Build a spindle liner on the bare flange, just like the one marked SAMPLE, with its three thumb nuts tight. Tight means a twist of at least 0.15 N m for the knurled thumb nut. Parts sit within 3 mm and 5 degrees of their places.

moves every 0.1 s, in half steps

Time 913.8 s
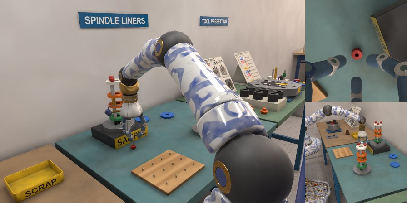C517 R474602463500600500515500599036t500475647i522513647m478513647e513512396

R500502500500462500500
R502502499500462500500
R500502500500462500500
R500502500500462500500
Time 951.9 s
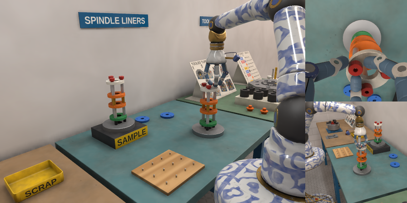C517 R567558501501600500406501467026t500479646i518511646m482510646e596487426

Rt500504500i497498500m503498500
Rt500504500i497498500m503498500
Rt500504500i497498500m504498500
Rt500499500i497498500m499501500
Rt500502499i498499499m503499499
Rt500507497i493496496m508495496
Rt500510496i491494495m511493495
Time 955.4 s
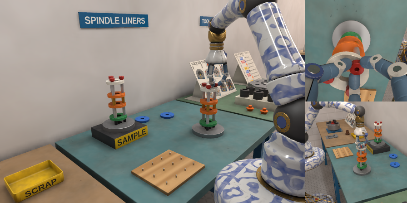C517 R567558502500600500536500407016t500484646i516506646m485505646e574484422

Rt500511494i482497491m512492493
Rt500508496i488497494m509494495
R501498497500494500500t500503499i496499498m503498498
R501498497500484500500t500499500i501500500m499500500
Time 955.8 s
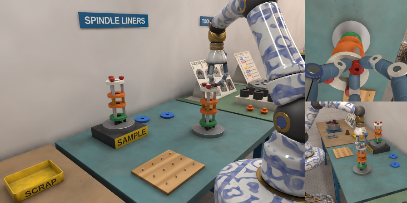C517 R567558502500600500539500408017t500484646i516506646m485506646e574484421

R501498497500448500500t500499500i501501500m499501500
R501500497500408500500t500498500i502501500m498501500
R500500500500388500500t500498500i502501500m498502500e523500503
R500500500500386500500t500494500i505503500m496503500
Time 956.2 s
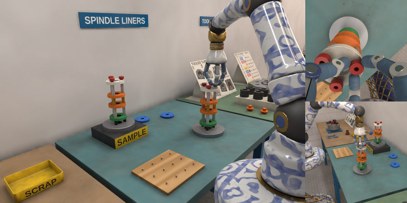C517 R567558502501600500587500450022t500481647i518507646m483507646e576483421

R500498500498386501500i504504500m496504501
R500498500498386501500i502504500m497504501
R500500500500386500500
R500500500500386500500
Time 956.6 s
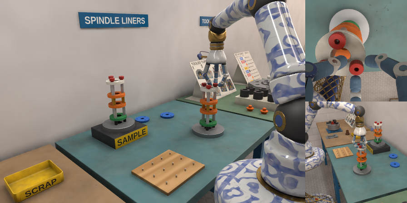C517 R567558501501600500595499530031t500476647i521511646m480511647e580484422

R500500500500386500500m500501500
R500500500498386501500
R502500499498386501500e525504506
R500500500498386501500
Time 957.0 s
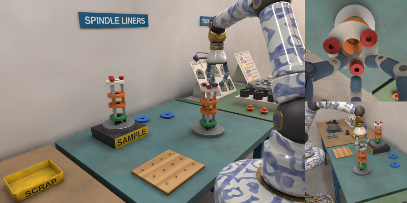C517 R567558501500600500542500591032t500476647i521512646m480512647e584484423

R501500502500384500500
R498500501500386500500
R500500500498386501500
R500500500498386501500
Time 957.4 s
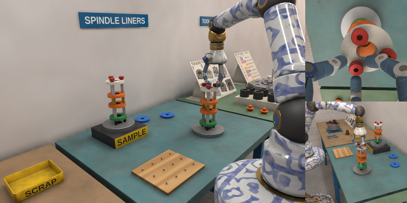C517 R567558502500600500461500592032t500476647i521512646m480512647e587485423

R500500500500386500500
R502500499500386500500e525506506
R500500500500386500500
R500500500498386501500
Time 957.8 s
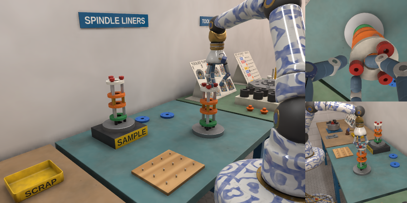C517 R567558502500600500406500534032t500476647i521512646m480512647e592486424

R499498498500384500500
R500498500500384500500
R500500500500386500500
R500502500500394500500e525512511
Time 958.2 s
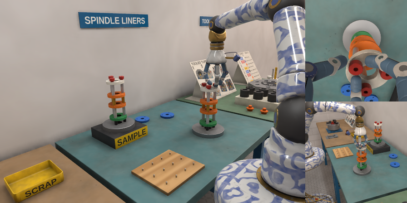C517 R567558502500600500411500454032t500476647i521512646m480512647e596487426

R500500500500432500500
R502500499500474500500
hold
hold
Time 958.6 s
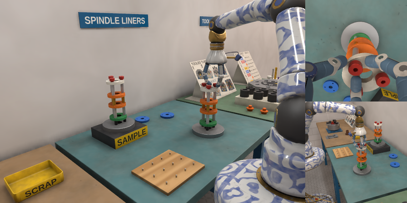C517 R567558501500600500423501436032t500476647i521512646m480512647e598488426

Rt500503500i498499500m503499500
Rt500505500i496498500m505498500
R500500500t500505500
Rt500505500i496498500m504497500
Rt500505500i496498500m504497500
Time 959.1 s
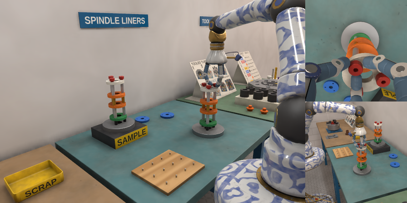C517 R567558501500600501423501437022t500481647i517510646m484510647e598488426

R500500500t500505500i496498500m502498500
Rt500500499i496498500m500500499
R500500500500506500500t500499499i496498500
R500500500500534500500t500505498i496498498m507496497
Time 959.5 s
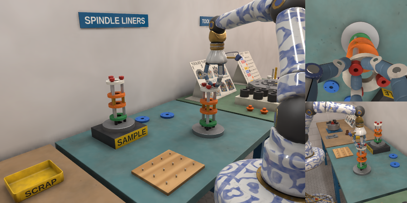C517 R567558502500600500422501438020t500482647i514508647m484510647e598488426

R500500500500566500500t500511496i491495494m513492494
R500500500500584500500t500514495i487493492m516490492
R500500500500584500500t500514494i485493492m515489492
R500500500500576500500t500514493i483494491m515486490
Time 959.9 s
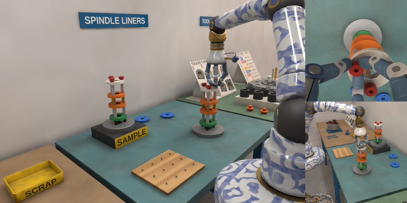C517 R568559502500600500401500486015t500485646i515504646m488511646e595487425

R497498499500564500500t500512494i483497492m512485492
R499498498500558500500t500510496i485502494m507485494
R499498498500558500500t500511495i482502493m508483493
R500498500500558500500t500513494i481501492m510481491
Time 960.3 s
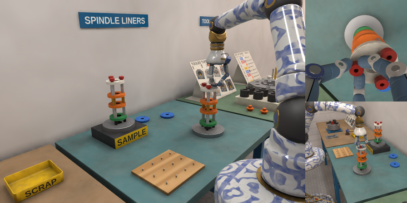C517 R567559501500600500405500530015t500485647i515503646m489512646e592486424

R498498501500554500500t500514492i479501490m511479489
R498498501500536500500
Ri478502490m511478489
Rt501514493i478503490
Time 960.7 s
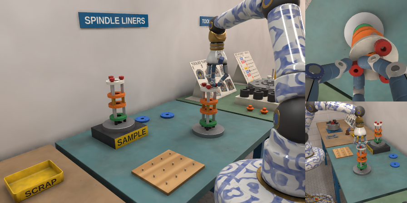C517 R567559501500600500416500554015t500485646i515503645m489512646e591485424

hold
Rt500511495i484499493m511486492
Rt500504498i494501498m503494498
R500496500t500499500i501500500m500501500
Rt500499500i501501500m499500500
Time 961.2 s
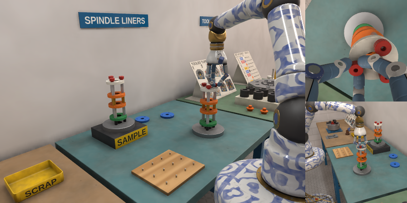C517 R567558501500600500416500554017t500484647i516503646m489512647e591485424

R500498500t500499500i501502500m498500500
Rt500498500i501502500m498500500
Rt500494500i504504500m494502500
Rt500493499i505507500m493501500
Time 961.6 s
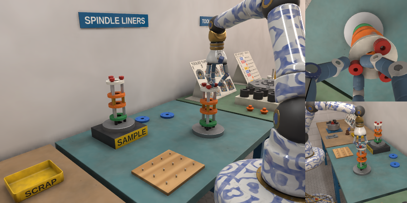C517 R567558502500600500416500554025t500479647i519506646m485514647e591485424

Rt500495500i503506501m494500500
R500496500t500498500i501505501m496499500
R500484500m498499500
R498476501m499499500
